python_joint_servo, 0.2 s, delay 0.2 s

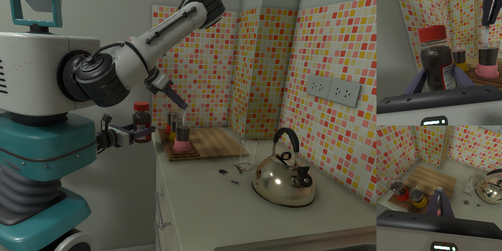R joints 128 25 -122 127 -108 89 130, 480 -193 209, 63 -39 -67, -52 -85 0, 9. L joints 13 16 -72 110 112 66 80, 467 -21 87, 99 -16 0, -16 -99 0, 74. Torso joints 389. Base. Camera -332 -654 437, 84 45 -32, 48 -87 5
right.servo_j([2.240, 0.430, -2.126, 2.222, -1.892, 1.547, 2.269])
right.gripper.move(0.009)
left.servo_j([0.236, 0.278, -1.255, 1.927, 1.955, 1.146, 1.399])
left.gripper.move(0.074)
torso.move(0.389)
base.move(0.000, 0.000, 0.000)

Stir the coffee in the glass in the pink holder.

right.servo_j([2.248, 0.437, -2.113, 2.261, -1.883, 1.566, 2.292])
right.gripper.move(0.000)
left.servo_j([0.235, 0.278, -1.255, 1.928, 1.956, 1.146, 1.397])
left.gripper.move(0.064)
